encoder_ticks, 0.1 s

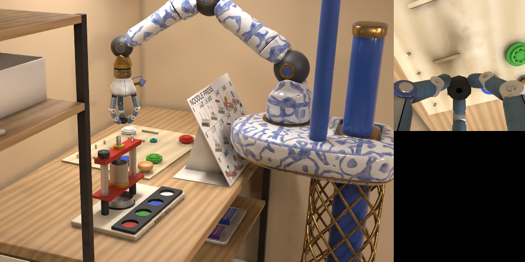R joints 3 50 17 78 -16 55 -111, 613 70 134, 0 0 -100, -62 78 0, 25, tips 0 -20 146, 18 10 146, -18 10 146. Torso joints 593. Base. Camera -263 1782 725, 32 -90 -31, -94 -34 3
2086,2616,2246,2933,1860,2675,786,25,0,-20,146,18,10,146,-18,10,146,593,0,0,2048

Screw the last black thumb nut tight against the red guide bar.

2060,2572,2281,2978,1847,2686,746,10,0,-8,141,5,1,139,-4,2,139,593,0,0,2048
